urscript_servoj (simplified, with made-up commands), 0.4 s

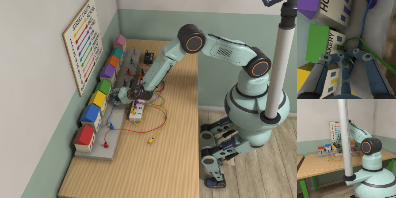R joints -18 48 89 -105 41 -41, 676 71 811, 72 -40 -57, -49 29 -82, 3, tips 0 -5 143, 12 4 146, -10 2 145. Torso joints 211. Base. Camera 331 1077 1790, 11 -71 -69, -99 -13 -2
servoj([-0.3076, 0.8414, 1.5448, -1.8391, 0.7099, -0.7195])
rq_move(250)
set_thumb([0.000, -0.005, 0.143])
set_index([0.012, 0.004, 0.146])
set_middle([-0.010, 0.002, 0.145])
set_torso([0.211])
set_base([0.000, 0.000, 0.0000])

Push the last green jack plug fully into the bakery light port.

servoj([-0.3110, 0.7668, 1.5693, -1.7791, 0.7001, -0.7952])
rq_move(230)
set_thumb([0.000, 0.009, 0.134])
set_index([-0.015, -0.009, 0.127])
set_middle([0.016, -0.009, 0.127])
